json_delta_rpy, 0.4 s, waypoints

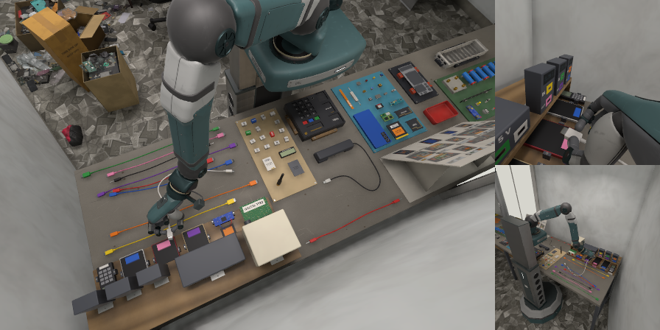R 350 -506 917, 51 -11 -85, -10 -99 7, 4, tips 18 32 108, 18 58 108, 6 45 63. Base. Camera 520 -355 1690, -33 18 -93, 40 92 3

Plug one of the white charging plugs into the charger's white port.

{"arm": {"position": {"x": 43.3, "y": 20.2, "z": -1.1}, "rotation": {"roll": 0.1, "pitch": -0.3, "yaw": 4.4}, "grip": 0.00, "thumb": {"thumb_x": 2.0, "thumb_y": 24.0, "thumb_z": -18.0}, "index": {"index_x": 5.0, "index_y": -21.2, "index_z": -15.1}, "middle": {"middle_x": 0.0, "middle_y": 0.0, "middle_z": -0.1}}}
